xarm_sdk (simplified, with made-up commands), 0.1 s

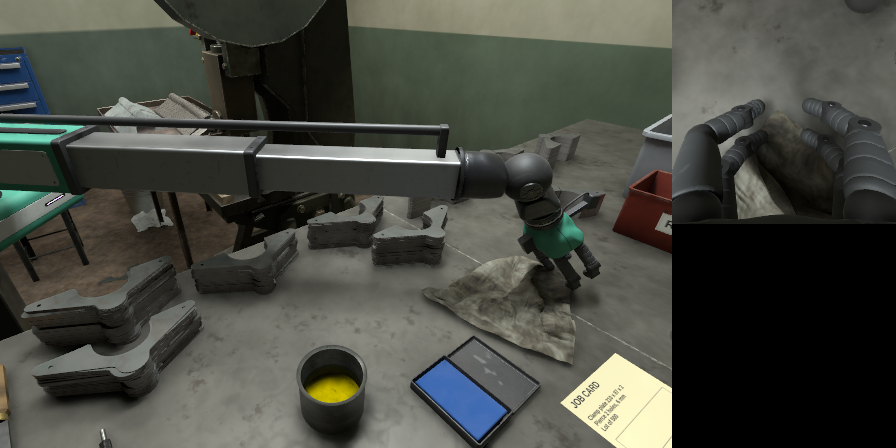R 1246 69 788, 56 21 -81, 34 -94 0, 37, tips 18 -26 147, 18 26 147, -18 26 147, -18 -26 146. Camera 899 -538 1220, -12 85 -52, 99 14 -1
arm.set_servo_cartesian([1245.8, 69.5, 787.7, -179.8, -36.4, 20.0])
arm.set_gripper_position(248)
arm.move_thumb(18.4, -26.4, 146.6)
arm.move_index(18.4, 26.4, 146.7)
arm.move_middle(-18.4, 25.9, 146.7)
arm.move_ring(-18.4, -25.8, 146.3)

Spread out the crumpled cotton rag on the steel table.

arm.set_servo_cartesian([1245.8, 69.4, 784.8, -179.9, -35.4, 20.0])
arm.move_thumb(18.4, -27.0, 146.7)
arm.move_index(18.4, 26.7, 146.7)
arm.move_middle(-18.4, 26.2, 146.7)
arm.move_ring(-18.4, -26.2, 146.3)
